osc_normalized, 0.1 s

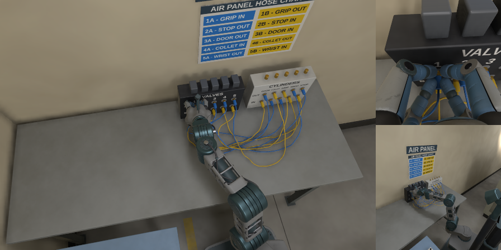R 772 79 132, 77 -19 -61, -59 -59 -56, 13, tips 0 -16 156, 17 0 156, 0 16 157, -17 0 157. Base. Camera 176 332 1226, 43 -16 -89, -33 -94 1

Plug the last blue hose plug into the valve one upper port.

[-0.011, 0.002, 0.005, -0.030, -0.079, 0.006, 0.74, 0.000, -0.016, -0.001, 0.010, 0.000, 0.001, 0.000, 0.012, 0.003, -0.014, 0.000, 0.003, 0.000, 0.000, 0.000]
